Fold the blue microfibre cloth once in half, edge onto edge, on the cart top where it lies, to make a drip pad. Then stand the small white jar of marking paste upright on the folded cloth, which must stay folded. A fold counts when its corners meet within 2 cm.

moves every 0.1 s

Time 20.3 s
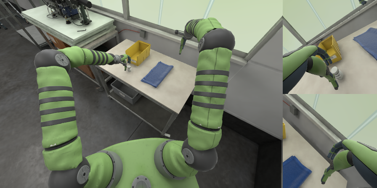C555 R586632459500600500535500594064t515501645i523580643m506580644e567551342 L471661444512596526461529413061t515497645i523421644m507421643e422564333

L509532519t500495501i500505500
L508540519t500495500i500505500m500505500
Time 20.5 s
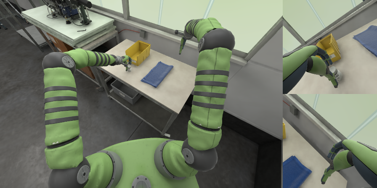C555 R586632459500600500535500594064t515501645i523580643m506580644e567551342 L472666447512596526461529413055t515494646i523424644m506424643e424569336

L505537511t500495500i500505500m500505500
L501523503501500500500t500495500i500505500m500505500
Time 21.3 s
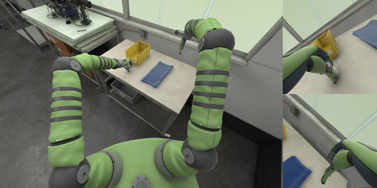C555 R586632459500600500535500594064t515501645i523580643m506580644e567551342 L474676450512596527461529413036t515483647i523432644m506432644e425577340

Lt501480501i499512496m500506498
Lm500507498
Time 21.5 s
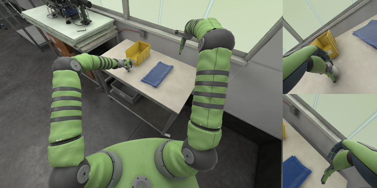C555 R586632459500600500535500594064t515501645i523580643m506580644e567551342 L474676450512596527461529413034t515481647i523433644m506432643e425577340

Lt502482500i498513496
Lm500508498
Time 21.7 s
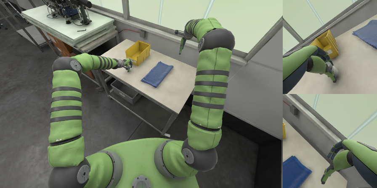C555 R586632459500600500535500594064t515501645i523580643m506580644e567551342 L474676450512596527461529413033t515481647i523433644m506432644e425577340

L501497499
L503490499
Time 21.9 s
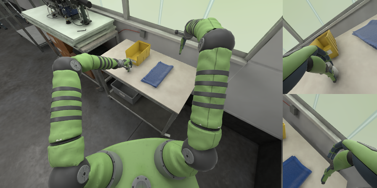C555 R586632459500600500535500594064t515501645i523580643m506580644e567551342 L474676450512596527461529413034t515481647i523433644m506432644e425577340

L508480498500501500500
L519470496500503500500
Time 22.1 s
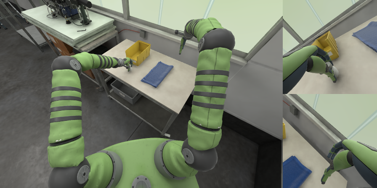C555 R586632459500600500535500594064t515501645i523580643m506580644e567551342 L475672450512596527460529413034t515481647i523433644m506432644e426575339

L532465494500504500500
L546467492500505500500
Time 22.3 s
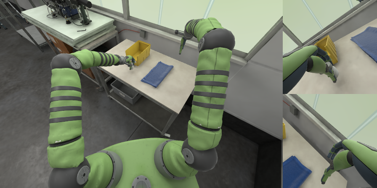C555 R586632459500600500535500594064t515501645i523580643m506580644e567551342 L482666449513596526458529414034t515481647i523433644m506432644e428572338

L554473491500506500500
L560481490500507500500
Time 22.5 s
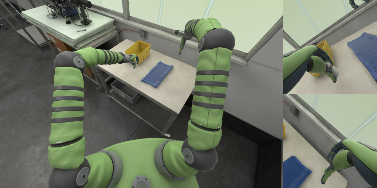C555 R586632459500600500535500594064t515501645i523580643m506580644e567551342 L491662447514596525455529416034t515481647i523433644m506432644e433569338

L562487490500507500500
L564493490500506500500
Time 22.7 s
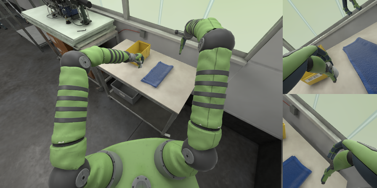C555 R586632459500600500535500594064t515501645i523580643m506580644e567551342 L503660446515596525451529418034t515481647i523433644m506432644e439568337

L564498489501506499500
L564503489501506499500
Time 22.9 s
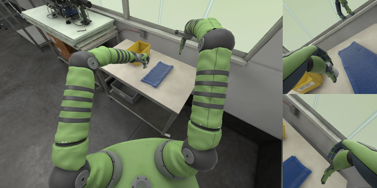C555 R586632459500600500535500594064t515501645i523580643m506580644e567551342 L514660444516596525448529420034t515481647i523433644m506432644e446569338

L562508489501506499500
L558513491500506500500
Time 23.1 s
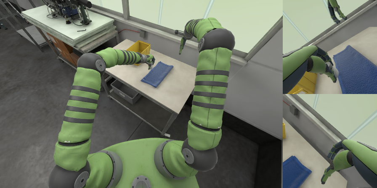C555 R586632459500600500535500594064t515501645i523580643m506580644e567551342 L526662442517596524445529422034t515481647i523433644m506432644e453571338

L550517491500505500500
L538518493500504500500
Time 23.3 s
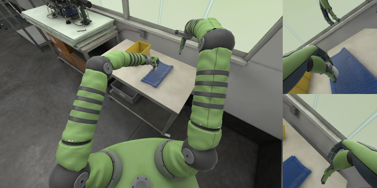C555 R586632459500600500535500594064t515501645i523580643m506580644e567551342 L535665441517596523443529423034t515481647i523433644m506432644e459575339

L526518494
L514512497
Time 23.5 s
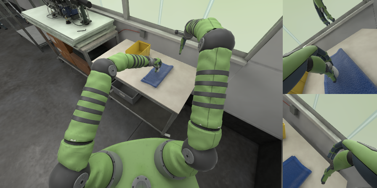C555 R586632459500600500535500594064t515501645i523580643m506580644e567551342 L539668440518596523442529424034t515481647i523433644m506432644e463578339

L506505498
hold
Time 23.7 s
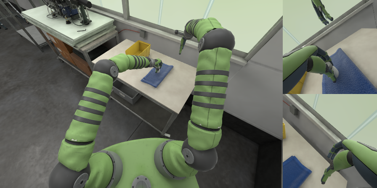C555 R586632459500600500535500594064t515501645i523580643m506580644e567551342 L540669440518596523442529424034t515481647i523433644m506432644e465580340

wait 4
L498498499
hold
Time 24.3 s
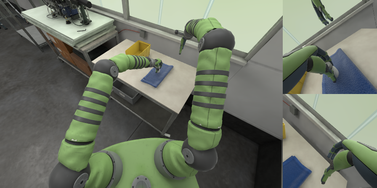C555 R586632459500600500535500594064t515501645i523580643m506580644e567551342 L540669440518596523442529424034t515481647i523433644m506432644e465580340

hold
hold
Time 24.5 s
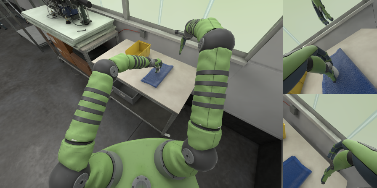C555 R586632459500600500535500594064t515501645i523580643m506580644e567551342 L540669440518596523442529424034t515481647i523433644m506432644e464579340

L499505499
L499511499
